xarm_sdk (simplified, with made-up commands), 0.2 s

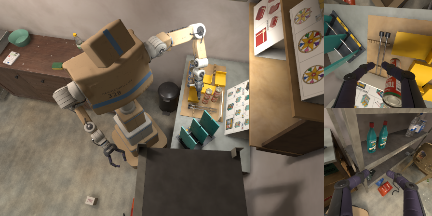R 334 -251 989, 85 11 -52, 17 -98 6, 40, tips 0 -29 146, 0 28 147. L 262 490 982, 32 -9 -95, -75 58 -30, 15, tips 0 16 146, 0 -15 146. Base. Camera 695 -161 2306, -36 25 -90, 59 80 -1
right.set_servo_cartesian([333.5, -250.7, 989.5, 173.6, -58.4, 15.1])
right.set_gripper_position(267)
right.move_thumb(0.0, -28.7, 145.8)
right.move_index(0.0, 27.6, 146.6)
left.set_servo_cartesian([262.2, 489.8, 981.6, -162.1, 6.8, -125.5])
left.set_gripper_position(100)
left.move_thumb(0.0, 16.4, 145.9)
left.move_index(0.0, -15.0, 146.4)
base.move(0.0, 0.0, 0.0)

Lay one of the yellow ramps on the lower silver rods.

right.set_servo_cartesian([333.5, -250.4, 989.6, 173.7, -58.5, 15.0])
right.set_gripper_position(268)
right.move_thumb(0.0, -28.1, 145.9)
right.move_index(0.0, 28.1, 146.1)
left.set_servo_cartesian([247.6, 501.4, 975.3, -162.8, 5.3, -127.3])
left.move_thumb(0.0, 16.0, 145.9)
left.move_index(0.0, -15.1, 146.3)
base.move(0.0, 0.2, 0.0)
